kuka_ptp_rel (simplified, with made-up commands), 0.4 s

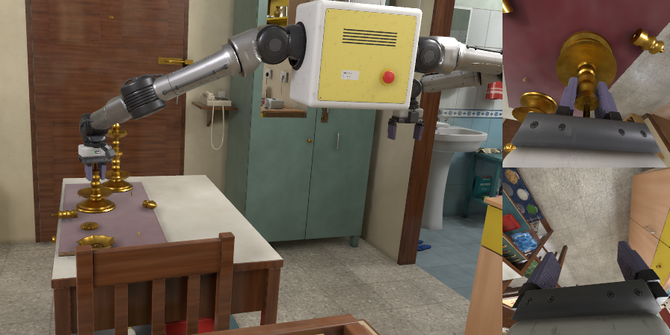R joints 3 90 -31 144 67 -74 57, 261 -366 289, 0 0 -100, 0 -100 0, 94. L joints 2 65 -12 62 72 -70 -2, 347 712 121, 0 0 -100, -34 94 0, 30. Torso joints 518. Base. Camera -1295 629 560, 94 -26 -23, -25 -97 6

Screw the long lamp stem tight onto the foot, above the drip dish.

R: PTP_REL {A1 0.03, A2 -0.13, A3 0.03, A4 0.01, A5 -0.02, A6 -0.13, A7 0.02}
L: PTP_REL {A1 1.11, A2 1.29, A3 -3.42, A4 -0.32, A5 2.42, A6 1.34, A7 -47.70}
L: GRIP(24.3)
